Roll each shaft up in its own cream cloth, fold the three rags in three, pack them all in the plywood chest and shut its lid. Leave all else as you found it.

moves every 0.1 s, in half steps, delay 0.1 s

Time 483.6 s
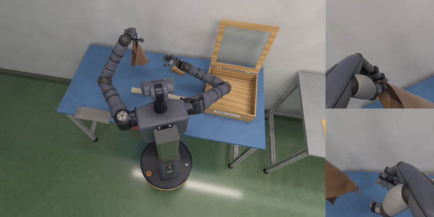C562 R490818525412547508505491600040t515520624i521574625m504575625r487575621l473577609e599808453 L440760530504593538491538408000t516460624i524449626m504451625r488453622l472451610e391779451

hold
hold
hold
hold
hold
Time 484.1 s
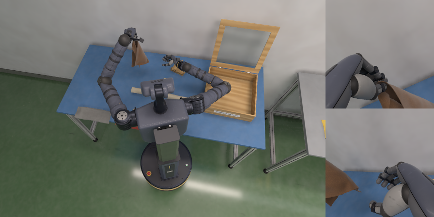C562 R490818525412547508505491600040t515520624i521574625m504575625r487575621l473577609e599808453 L440760530504593538491538408000t516460624i524449626m504451625r488453622l472451610e391779451

hold
hold
hold
hold
hold
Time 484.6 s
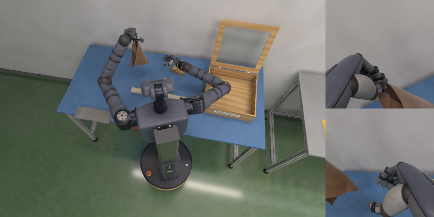C562 R490818525412547508505491600040t515520624i521574625m504575625r487575621l473577609e599808453 L440760530504593538491538408000t516460624i524449626m504451625r488453622l472451610e391779451

hold
hold
hold
hold
hold
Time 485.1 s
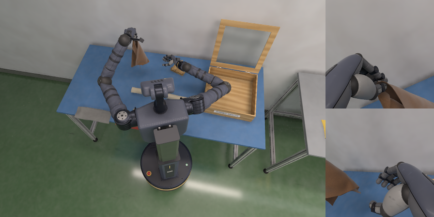C562 R490818525412547508505491600040t515520624i521574625m504575625r487575621l473577609e599808453 L440760530504593538491538408000t516460624i524449626m504451625r488453622l472451610e391779451

hold
hold
hold
hold
hold
hold
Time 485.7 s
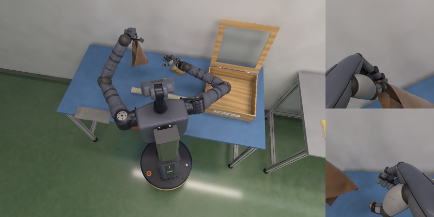C562 R490818525412547508505491600040t515520624i521574625m504575625r487575621l473577609e599808453 L440760530504593538491538408000t516460624i524449626m504451625r488453622l472451610e391779451

hold
hold
hold
hold
hold
hold
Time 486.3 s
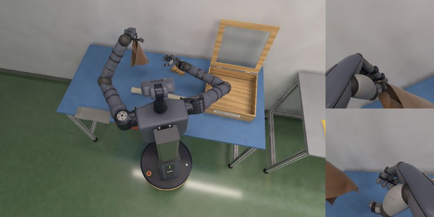C562 R490818525412547508505491600040t515520624i521574625m504575625r487575621l473577609e599808453 L440760530504593538491538408000t516460624i524449626m504451625r488453622l472451610e391779451

hold
hold
hold
hold
hold
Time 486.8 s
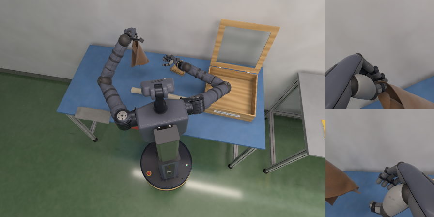C562 R490818525412547508505491600040t515520624i521574625m504575625r487575621l473577609e599808453 L440760530504593538491538408000t516460624i524449626m504451625r488453622l472451610e391779451

hold
R498496493500504500500 L502500497501490498500
R497492488499508502500 L505500494501478498500
R497492485500510503500 L509500492501474498500
R498492486500510503500 L509500492502474497500
R497492488499510504500e497510498 L506500492502474497500e511488506
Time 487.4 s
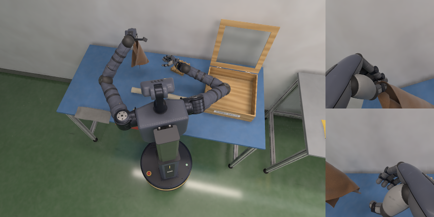C562 R490816522412545514511491599040t515520624i521574625m504575625r487575621l473577609e598812451 L441760529499592539508539408000t516460624i524449626m504451625r488453622l472451610e394778452

R497490488500510503500e497508498 L505500494502474497500
R495492486499510502500 L505500494501474496500
R495492486498510503500 L508500493500474497500
R497490488500510503500 L508500493501474498500
R498492486500510503500 L508500493501474498500e518480506
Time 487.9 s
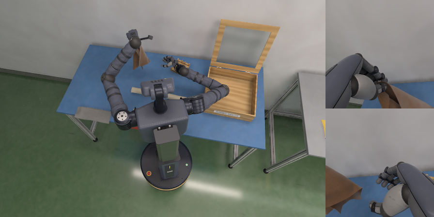C562 R489814519413543522521493597040t515520624i521574625m504575625r487575621l473577609e596815451 L443760527492591540531540414000t515460624i524449626m504451625r488453622l472451610e399775454

R498492486500510503500 L505500494502474497500e509470502
R495492486499510502500 L505500494502474497500e512462501
R495490486499508502500 L506500492500474497500e514466501
R497490488500508503500 L506500492500474497500e517462501
R497492488500510503500 L508500493502474497500e516464499
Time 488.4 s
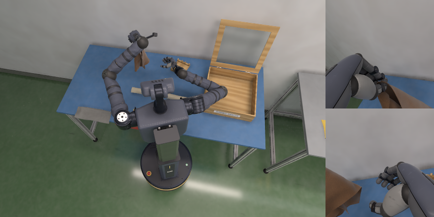C562 R488811515414541530530493595040t515520624i521574625m504575625r487575621l473577609e594819451 L444761525485591538553540425000t515460624i524449626m504451625r488453622l472451610e402766455

R498492486499510504500 L508500493502476497500e520464500
R497490485499510504500 L505500494502476497500e518464499
R495492486499510502500 L505500494500474497500e521456496
R495492486499510502500 L508500493500474497500e523440490
R497492488500510503500 L506500495502474497500e522434484
